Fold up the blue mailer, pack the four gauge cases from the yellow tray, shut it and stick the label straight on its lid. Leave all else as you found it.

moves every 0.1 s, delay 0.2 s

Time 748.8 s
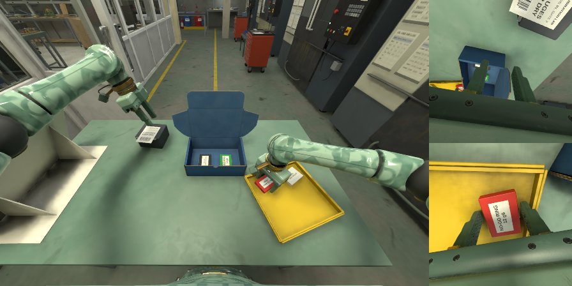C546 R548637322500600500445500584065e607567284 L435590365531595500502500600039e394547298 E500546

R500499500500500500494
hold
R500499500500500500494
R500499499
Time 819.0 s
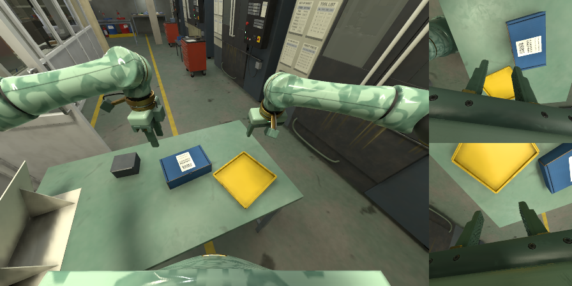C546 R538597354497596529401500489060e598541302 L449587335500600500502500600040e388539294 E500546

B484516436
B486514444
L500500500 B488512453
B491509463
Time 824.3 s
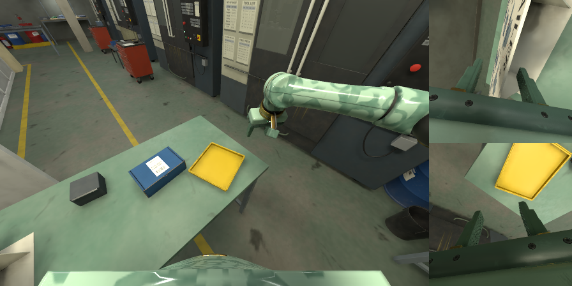C546 R538597354497596529401500489060e600541298 L322628240463587467566550557058e371563194 E500546

hold
hold
hold
hold
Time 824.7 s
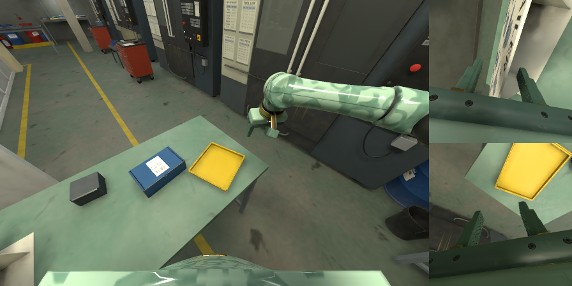C546 R538597354497596529401500489060e600541298 L322628239462587467566550557058e371563193 E500546

L501500500500500500492
hold
L500500500500500500492
hold
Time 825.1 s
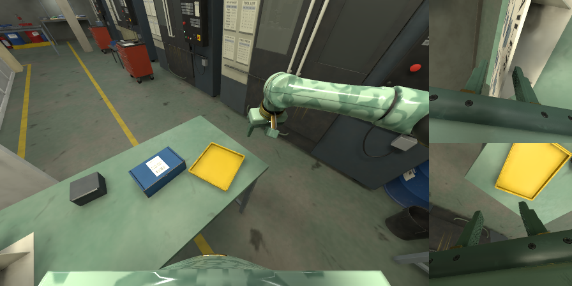C546 R538597354497596529401500489060e600541298 L322628239462587467566550557043e371563193 E500546

L500500500500500500492
hold
L500499500500500500492
hold
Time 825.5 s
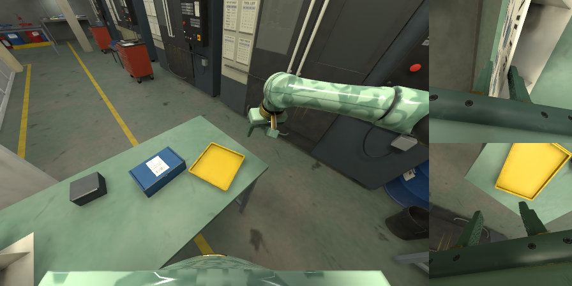C546 R538597354497596529401500489060e600541298 L322628240462587467566550557027e371563193 E500546

L500500499500500500492
hold
L500500500500500500496
hold
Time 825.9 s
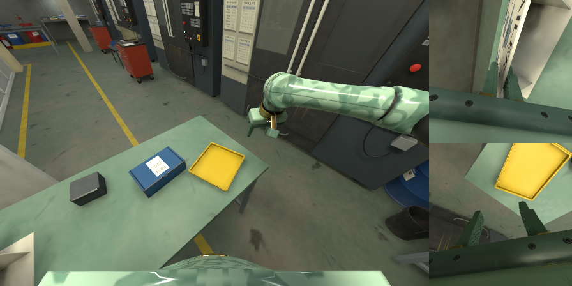C546 R538597354497596529401500489060e600541298 L322628239462587467566550557011e371563193 E500546

L500499500500500500497
hold
hold
hold
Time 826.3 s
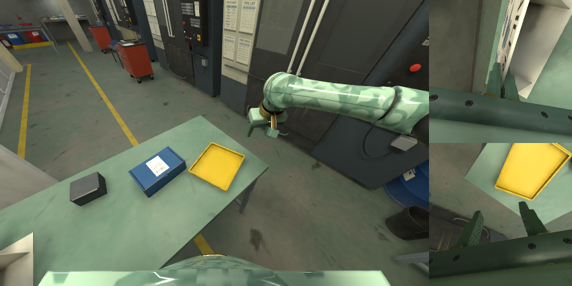C546 R538597354497596529401500489060e600541298 L322628240462587468566550557003e371563193 E500546

hold
hold
L501498500
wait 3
L500492500
L502484501500499500500
L515478511500494500500
L528477521500489501500e487484515
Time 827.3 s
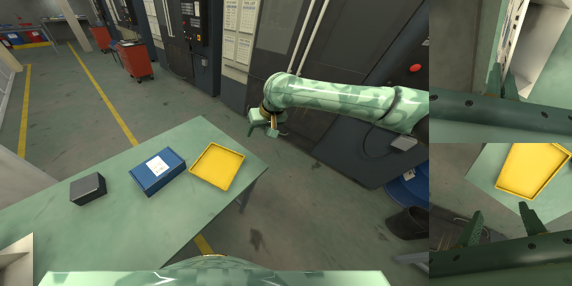C546 R538597354497596529401500489060e600541298 L322626240463587468566549557003e371561193 E500546

L534485527500487501500e484484523
L535495527500487501500e483484529
L535500526500487500500e484484531
L535500525500486500500e486487532
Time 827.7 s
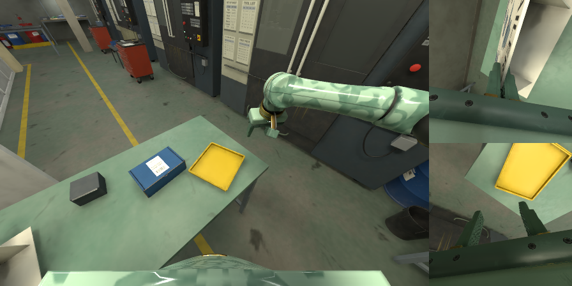C546 R538597354497596529401500489060e600541298 L334619248469587462555550567003e364554202 E500546

L535499525500486500500
L535500525500486500500
L535500525500487500500
L535499525500487500500
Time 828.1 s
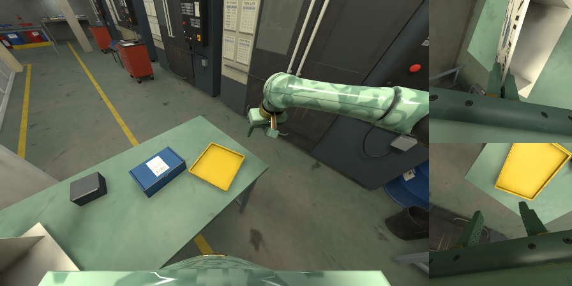C546 R538597354497596529401500489060e600541298 L349619259478587456540549577003e359549217 E500546

L534499525500486500500
L534500524500486500500
L534499524500486501500
L534499523500487500500
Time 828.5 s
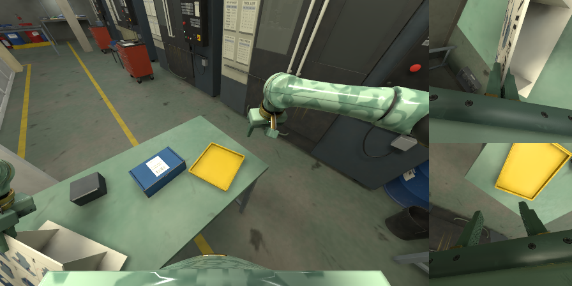C546 R538597354497596529401500489060e600541298 L364619270488587452522550584003e357546232 E500546

L534499523500487500500
L533499523500486500500
L533499523500486500500
L534499523500487500500
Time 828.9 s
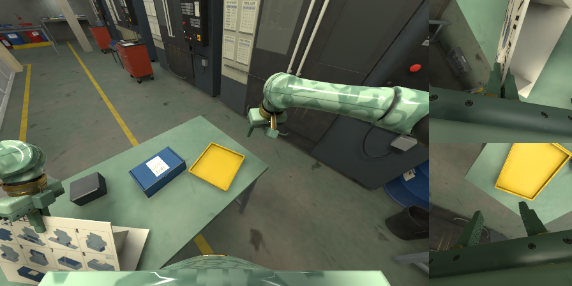C546 R538597354497596529401500489060e600541298 L377619279497587451506550587003e358545243 E500546

L534499522500487500500
L533499522499486500500e507496527
L533499522499486500500e509495528
L533498522500487500500e509498524
